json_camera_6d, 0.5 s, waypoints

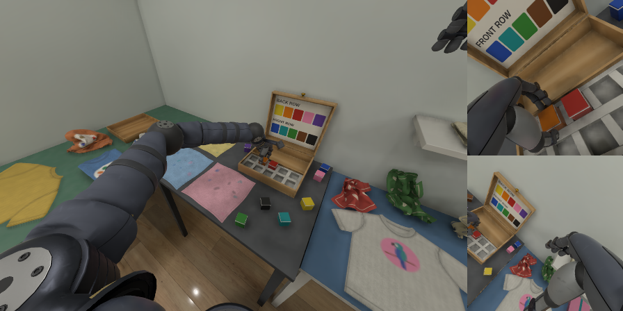R 313 -146 209, 0 77 64, 42 -58 69, 96, tips 15 -12 123, 21 106 124, 4 106 125, -13 107 122, -28 104 102. L 150 14 772, 0 77 64, -59 52 -62, 41, tips 15 -19 124, 24 -75 125, 7 -75 125, -10 -41 63, -22 -40 57. Base. Head 25 40. Camera 1373, 0 -77 -64
{"right": {"position": [0.313, -0.146, 0.209], "rotation": [-0.906, -0.272, 0.324, 0.423, -0.583, 0.694], "gripper": 0.096, "thumb": [0.015, -0.012, 0.123], "index": [0.021, 0.106, 0.124], "middle": [0.004, 0.106, 0.125], "ring": [-0.013, 0.107, 0.122], "little": [-0.028, 0.104, 0.102]}, "left": {"position": [0.150, 0.014, 0.772], "rotation": [0.808, 0.380, -0.450, -0.589, 0.517, -0.621], "gripper": 0.041, "thumb": [0.015, -0.019, 0.124], "index": [0.024, -0.075, 0.125], "middle": [0.007, -0.075, 0.125], "ring": [-0.010, -0.041, 0.063], "little": [-0.022, -0.040, 0.057]}, "base": [0.000, 0.000, 0.000], "head": [0.437, 0.698]}

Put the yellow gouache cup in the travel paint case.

{"right": {"position": [0.313, -0.146, 0.209], "rotation": [-0.906, -0.272, 0.324, 0.423, -0.583, 0.694], "gripper": 0.096, "thumb": [0.015, -0.012, 0.123], "index": [0.021, 0.106, 0.124], "middle": [0.004, 0.106, 0.125], "ring": [-0.013, 0.107, 0.122], "little": [-0.028, 0.104, 0.102]}, "left": {"position": [0.151, -0.016, 0.746], "rotation": [0.808, 0.380, -0.450, -0.589, 0.517, -0.621], "gripper": 0.041, "thumb": [0.015, -0.019, 0.124], "index": [0.024, -0.075, 0.125], "middle": [0.007, -0.075, 0.125], "ring": [-0.010, -0.040, 0.066], "little": [-0.022, -0.040, 0.059]}, "base": [0.000, 0.000, 0.000], "head": [0.436, 0.698]}
